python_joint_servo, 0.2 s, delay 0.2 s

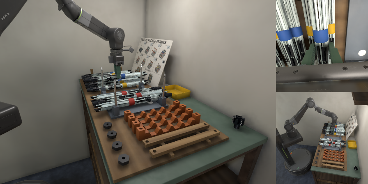R joints 22 59 59 0 62 23, 631 -298 93, 0 0 -100, -70 -72 0, 31. Torso joints 443. Base. Camera -151 -734 343, 87 34 -37, 37 -93 1
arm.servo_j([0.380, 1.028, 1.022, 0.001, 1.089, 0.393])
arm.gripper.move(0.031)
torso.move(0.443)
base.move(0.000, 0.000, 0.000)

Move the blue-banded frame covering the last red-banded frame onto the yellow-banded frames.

arm.servo_j([0.379, 1.029, 1.026, 0.001, 1.083, 0.394])
arm.gripper.move(0.000)
